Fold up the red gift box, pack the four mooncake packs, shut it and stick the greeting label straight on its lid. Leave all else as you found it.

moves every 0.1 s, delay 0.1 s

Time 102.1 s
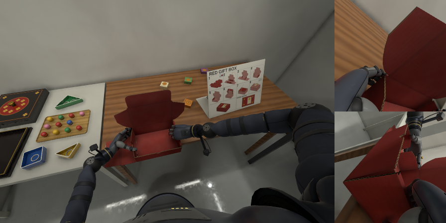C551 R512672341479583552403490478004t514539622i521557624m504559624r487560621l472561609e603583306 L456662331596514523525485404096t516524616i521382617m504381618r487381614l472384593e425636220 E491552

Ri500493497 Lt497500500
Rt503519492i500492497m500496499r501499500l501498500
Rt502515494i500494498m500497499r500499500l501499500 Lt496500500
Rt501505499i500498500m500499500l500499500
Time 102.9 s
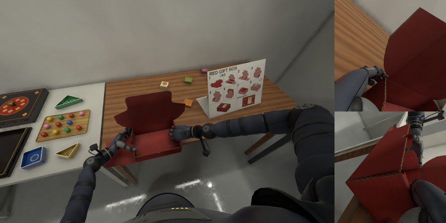C551 R512673340480583552403490479008t513537623i521559624m504560624r487561621l472562609e603583305 L457662331596514523525485404096t515524616i521382617m504381618r487381614l472384593e425635220 E491552

Rm500499500
R500499500t501495501i500500501m500498501r500497500l501495500
Ri500499501r500496500l501494500
Rt501496501m500497501
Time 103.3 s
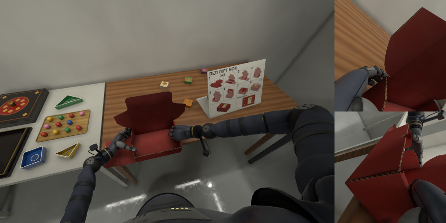C551 R512673340480583551403490479011t514534623i521560625m504560625r487561621l472562609e603583305 L457662331596514523525485404096t515524616i521382617m504381618r487381614l472384593e425635219 E491552

Rt501497501i500497500m500496500r500496500l501500500 Lt497500499
Ri500496500m500496500r500496500l500502500
Ri500496500m500495500r500496500 Lt497501499
Ri500496500m500501500r500501500
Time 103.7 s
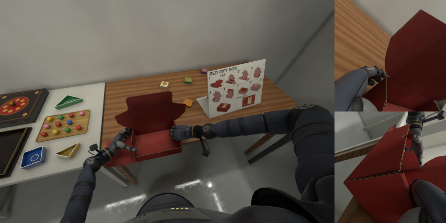C551 R512673340480583551403490478012t515530624i521557625m504557625r487558621l473560609e603583305 L457662331596514523525485404096t515524615i521382617m504381618r487381614l472384593e425635219 E491552

Ri500496500m500501500 Lt497501500
Ri500496500 Lt498501500
Rt500507498i500497499m500497499r500499500l500499500
Rt502520494i499491496m500493498r501498499l500498499
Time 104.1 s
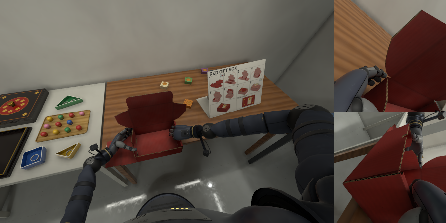C551 R512673340480583551403490479011t515530624i521554626m504557625r487559621l472561610e603583305 L457663331596514523525485404096t515525615i521382617m504381618r487381614l472384593e425635219 E491552

Rt503530488i499486493m500491496r501496499 Lt499500500
Rt503530487i499484492m501491496r501496499l500498499
Rt504530487i499483492m501490496r500497499 Lt499501500
Rm501490495r500497499 Lt499501499
